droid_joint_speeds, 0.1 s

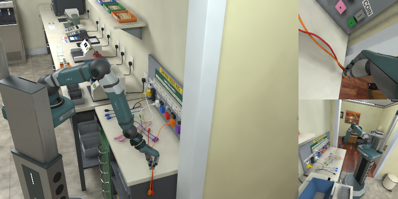R joints 79 59 103 -21 -22, 166 -565 862, -21 -11 -97, 47 -88 0, 0, tips 17 43 126, 18 55 127, 7 45 63. Torso joints 769. Base. Camera -946 -1194 2007, 75 44 -50, 50 -86 0

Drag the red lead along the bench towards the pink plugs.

[-0.03, -0.38, 0.18, 0.20, 0.02, 1.00, 0.000, 0.000, 0.000, 0.000, 0.000, 0.000, 0.000, 0.000, 0.000, 0.000, 0.000, 0.000, 0.00]
